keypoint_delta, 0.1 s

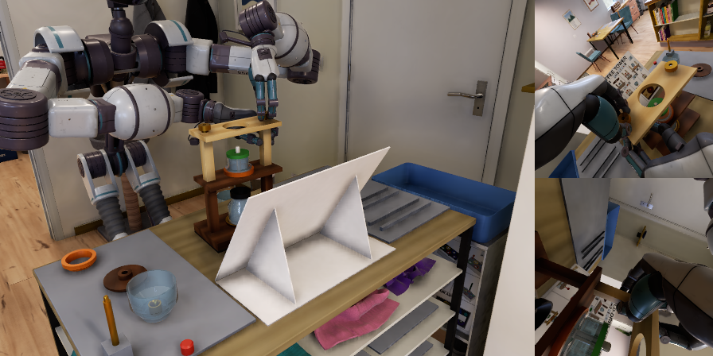R -20 341 1114, 56 25 -79, 81 0 58, 18, tips 20 37 152, 28 75 154, 6 76 154. L -18 262 1110, 1 100 2, -23 -1 97, 19, tips 22 -39 152, 34 -78 154, 9 -78 153. Base. Camera 588, -1 38 93, 100 3 0

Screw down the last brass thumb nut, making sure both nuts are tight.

R499501499512499510488499492t505533488i501475490m501488495 L501500498513500484485500513t502470489i497516495m499514494 B500500500
